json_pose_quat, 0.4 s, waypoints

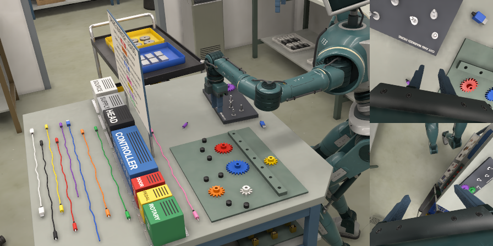R 355 -218 351, 0 0 -100, 0 100 0, 110. L 492 298 89, 1 -1 -100, -74 67 -1, 36. Base. Camera -62 1774 986, 37 -77 -52, -92 -38 -8
{"right": {"position": [0.355, -0.218, 0.351], "rotation": [0.000, 0.000, -1.000, -0.001], "gripper": 0.110}, "left": {"position": [0.492, 0.298, 0.089], "rotation": [0.003, -0.403, 0.915, -0.006], "gripper": 0.036}, "base": [0.000, 0.000, 0.000]}

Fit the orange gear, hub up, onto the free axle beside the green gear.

{"left": {"position": [0.445, 0.439, 0.089], "rotation": [0.002, -0.389, 0.921, -0.003]}}
